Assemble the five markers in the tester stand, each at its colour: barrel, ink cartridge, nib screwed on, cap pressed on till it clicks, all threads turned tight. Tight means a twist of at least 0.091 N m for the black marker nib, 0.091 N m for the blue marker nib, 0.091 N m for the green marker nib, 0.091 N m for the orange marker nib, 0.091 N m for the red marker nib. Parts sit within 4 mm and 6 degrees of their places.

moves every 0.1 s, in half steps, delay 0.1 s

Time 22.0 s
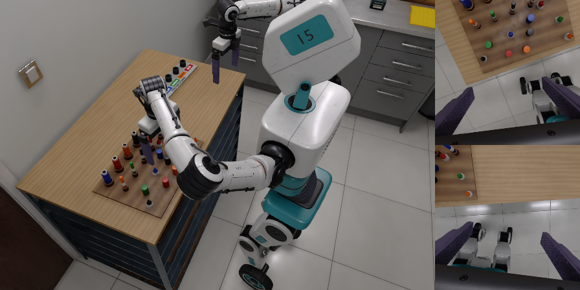C551 R514704511500600500556500583128e583649539 L461709415500600500556500583128e495649348

hold
B500500497
B500500490
B500500481
B500500471
R502500502 L500500502 B500500462
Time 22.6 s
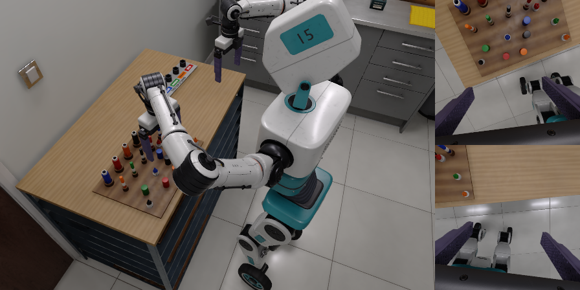C551 R519704514500600500560500580128e589649540 L461709421500600500560500580128e491649353

B500500454
L502500502 B500500446
B500500439
R502500500 B500500433
L500500502 B500500428
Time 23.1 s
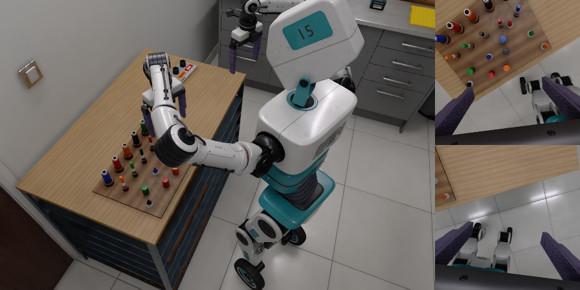C551 R537704526500600500574500567128e607649538 L462709446500600500574500567128e480648370

B500500425
B500500423
B500500421
B500500420
B500500422
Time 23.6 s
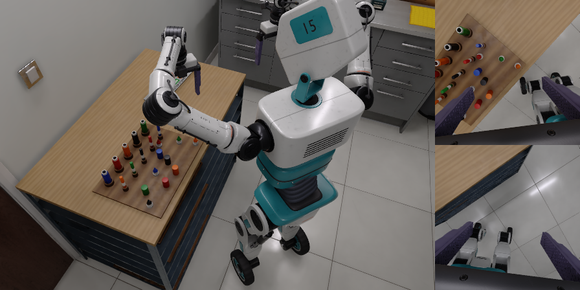C551 R571704537500600500592500540128e644649524 L474709485500600500592500539128e467648411

B500500424
B500500428
B500500432
B500500438
B500500444
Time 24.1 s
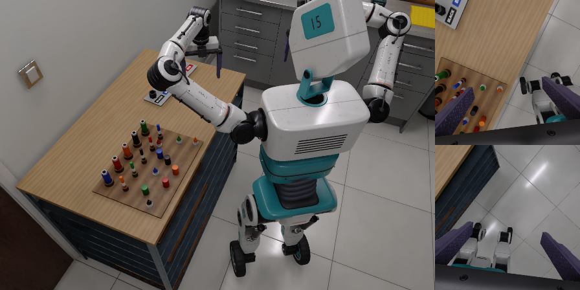C551 R601704537500600500599500513128e668649505 L494709514500600500599500513128e466648444

B500500452
L498500498 B500500460
R498500500 B500500469
B500500478
B500500487
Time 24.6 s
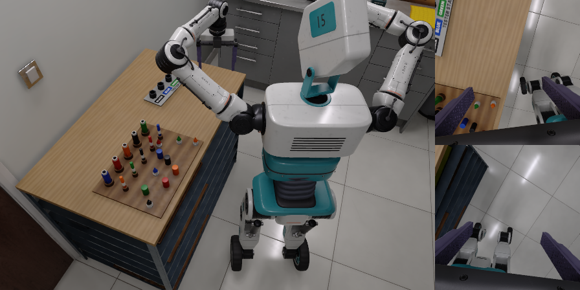C551 R616704534500600500600500499128e678649493 L507709526500600500600500499128e470648461

R498500502 L498500500 B502500495
B511500500
B524500501
B538500500
B549500500
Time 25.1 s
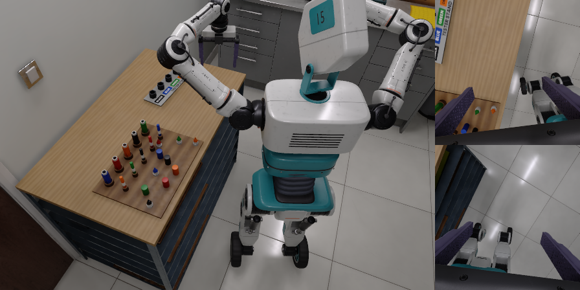C551 R617704543500600501600500498128e678649502 L507709535500600500600500498128e470649471

B556500500
B559500500
L500500500 B559500500
B555500500
B546500500
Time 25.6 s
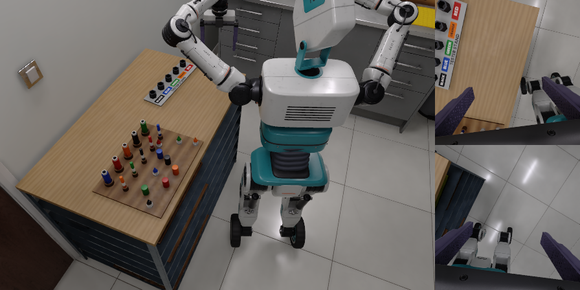C551 R617704576500600500600500498128e679649534 L508709568500600500600500498128e470649503

B535500500
B522500500
B509500500
B501500502
B498500506
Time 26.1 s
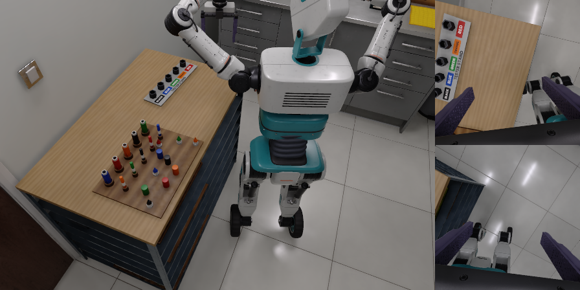C551 R617704586500600500600500499128e679649545 L508709578500600500600500499128e471649513

B499500512
B500500517
B501500521
L498500498 B501500526
B501500531
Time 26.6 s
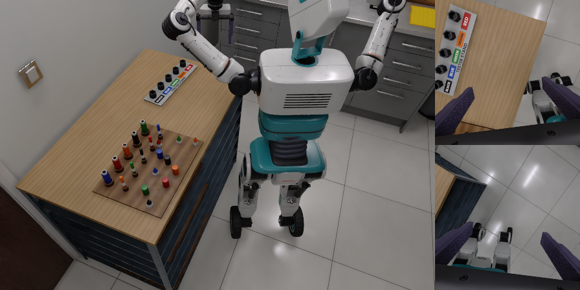C551 R610704588500600500600500506128e674649551 L501709572500600500600500506128e468649505

R498500500 B500500535
B500500539
B500500544
B500500548
B500500552
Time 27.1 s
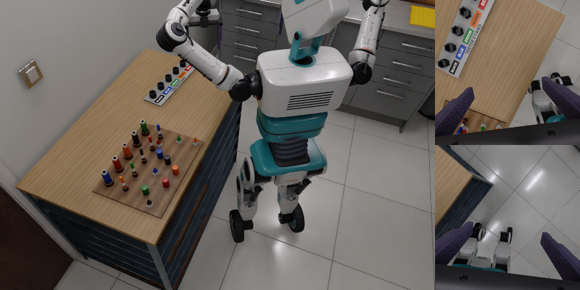C551 R592704590500600500598500521128e662649563 L488709557500600500598500521128e466649485

B500500555
B500500559
B500500562
R498500500 B500500566
L498500498 B500500569
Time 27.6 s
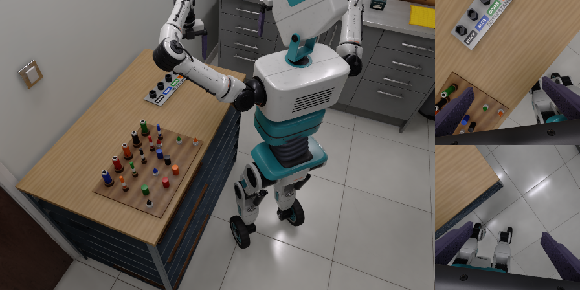C551 R567704588500600500590500543128e640649578 L473709532500600500590500543128e468649457

B500500572
B500500574
B500500576
B500500578
B500500580
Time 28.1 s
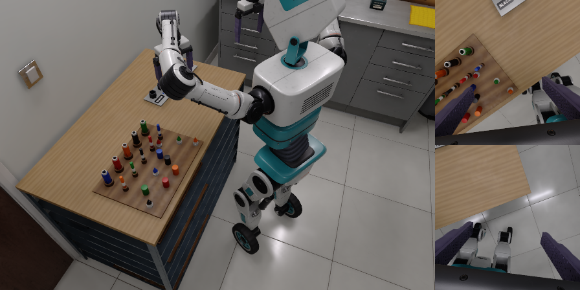C551 R537704577500600500574500567128e610649589 L462709496500600500574500567128e479649423

B500500582
B500500583
B500500584
B500500585
B500500585
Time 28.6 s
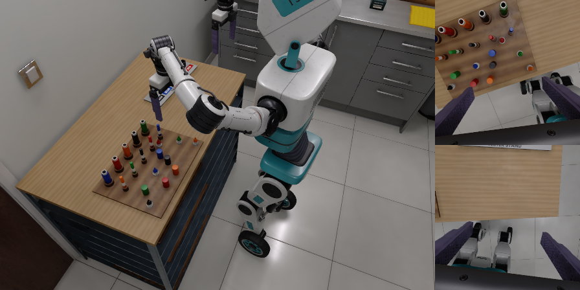C551 R508704556500600500549500587128e574649590 L464709456500600500549500587128e503649392

B500500585
B500500585
B500500585
B500500584
B500500583
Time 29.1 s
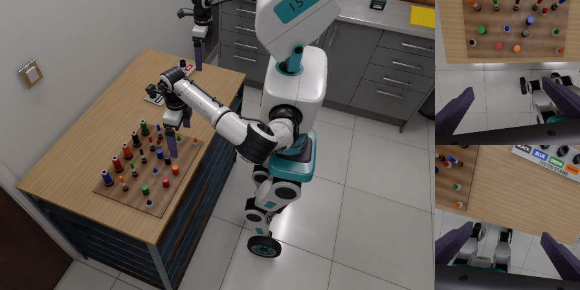C551 R488704526500600500518500598128e539649580 L478709417500600500518500598128e536649369

B500500582
B500500581
B500500579
B500500577
B500500575
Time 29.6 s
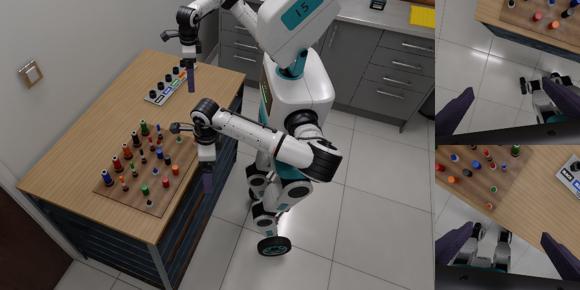C551 R479704493500600500487500599128e511649560 L503709386500600500487500599128e572649358

B500500572
B500500569
B500500566
B500500564
B500500560
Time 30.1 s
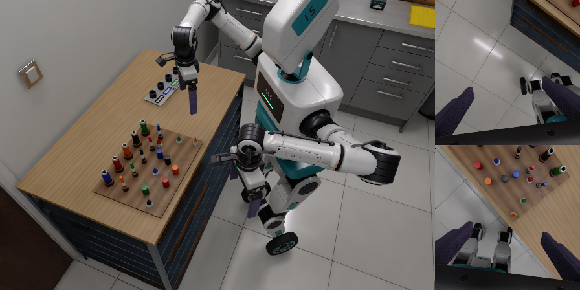C551 R479704464500600500462500592128e493649537 L530709367500600500462500592128e605649358

B500500556
B500500553
L498500502 B500500549
B500500545
R500500502 B500500540
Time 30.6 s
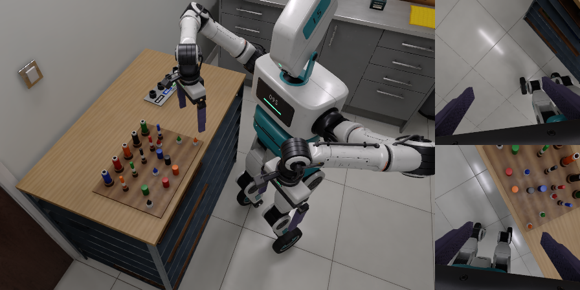C551 R484704443500600500444500583128e483649517 L553709358500600500444500583128e628649364

B500500536
B500500532
B500500527
B500500522
B500500518
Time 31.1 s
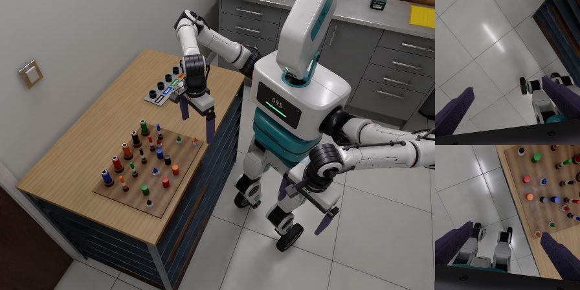C551 R489704431500600500435500576128e479649505 L568709355500600500435500576128e641649370

R500500502 L498500500 B500500513
B500500508
hold
hold
hold
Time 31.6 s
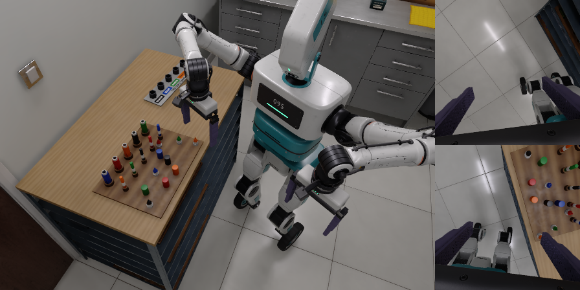C551 R491704429500600500433500574128e479649502 L571709354500600500433500574128e644649371

hold
hold
R495500495
R483498484496504501500
R463496470489510502500e489516492
R442494456485516503500e482528486
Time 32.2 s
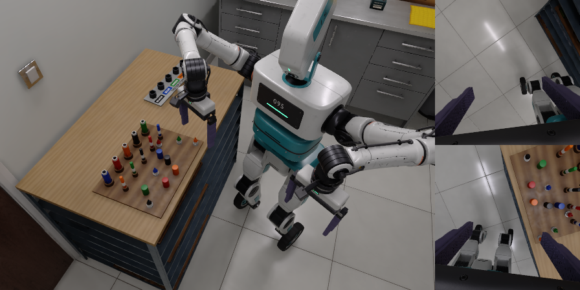C551 R487704425499600496436502577128e478651501 L571709354500600500433500574128e644649371

R419494447483522503500e479538482
R395498442481528504500e476544479
R374508448481534504500e474552478
R355520461483542505500e476558479
R341538480487548504500e477566481
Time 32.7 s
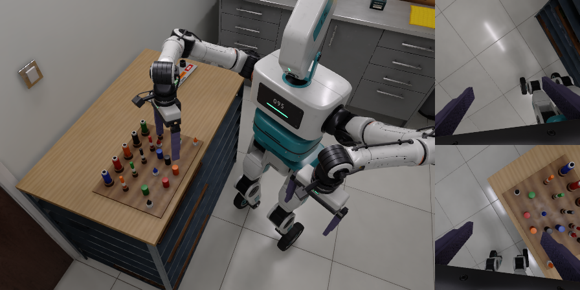C551 R456705412493598481460514591128e471664495 L571709354500600500433500574128e644649371

R336556506491552504500e475570483
R336578533497554504500e478572489
R348594557504554501500e484568491
R366606577510552500500e487568491
R390610590513548498500e488566498
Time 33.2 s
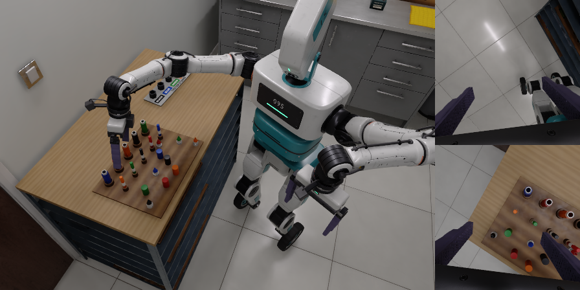C551 R415727424485598488508513599128e467682490 L571709354500600500433500574128e644649371

R416606595515542497500e492558498
R439592590517534497500e496546499
R461570572515526499500e495534503 Le500500500
R478546549510516500500
R489524526506508501500
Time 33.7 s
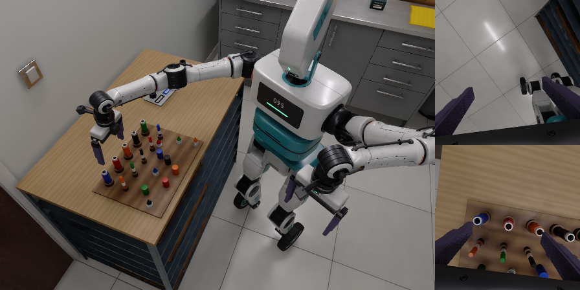C551 R400749445487599504536501593128e465694490 L571710354500600500433500574128e644649371

hold
hold
R500500498500500500500
R500500500
R500506498502500502460
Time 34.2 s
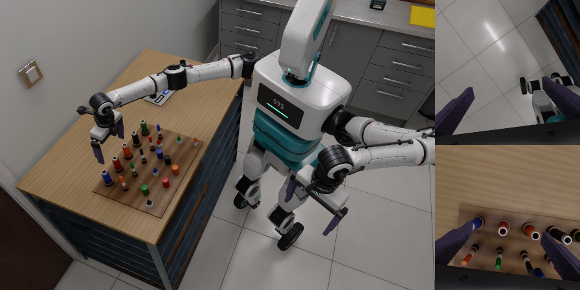C551 R400750446487599505538500593128e465694490 L571709354500600500433500574128e644649371

R502520492502500509460
R502534490504500511460
R502536490506500511500
R500524492504500509500
R501510496501500504460
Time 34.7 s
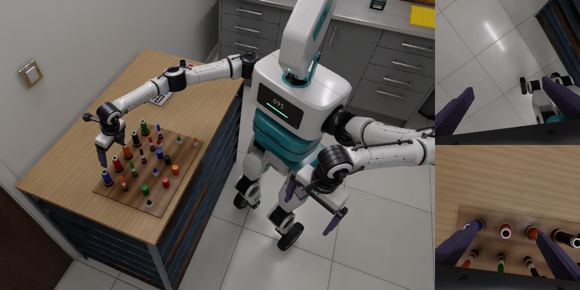C551 R400757444478597509538500593090e464699493 L571709354500600500433500574128e644649371

R500502498500500502460
R500500500500498500471
R500500500
hold
hold
R500514500
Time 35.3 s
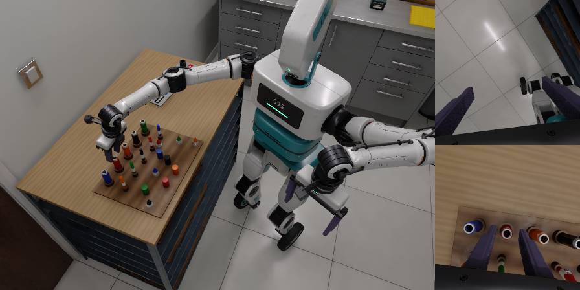C551 R400757443478597509537500593042e464699494 L571709354500600500433500574128e644649371

R500532500
R500546500
R500548500
R500540500
R500528500
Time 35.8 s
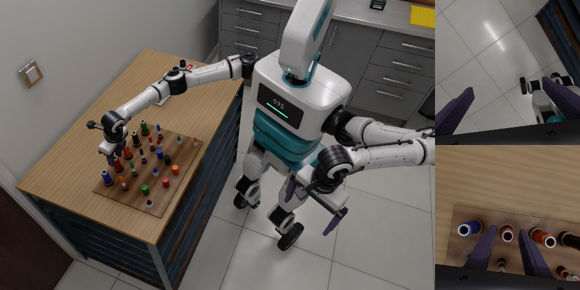C551 R400767444478597509537499593042e464704494 L571709354500600500433500574128e644649371

R500516500
hold
hold
R500498498500500500476
hold
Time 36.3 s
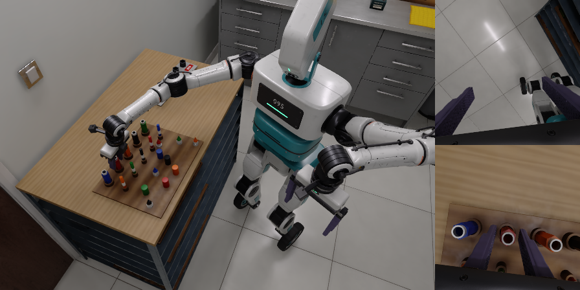C551 R400770443478597509537500593042e464705494 L571709354500600500433500574128e644649371

hold
hold
hold
hold
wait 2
R500474502
